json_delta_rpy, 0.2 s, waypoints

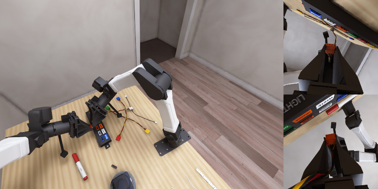R 295 35 887, -40 87 -29, -89 -29 36, 22. L 285 59 882, 12 -90 -42, 93 25 -26, 23. Camera -90 -37 1444, 60 -31 -74, -47 -88 0

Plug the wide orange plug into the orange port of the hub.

{"left": {"grip": 0.17}}
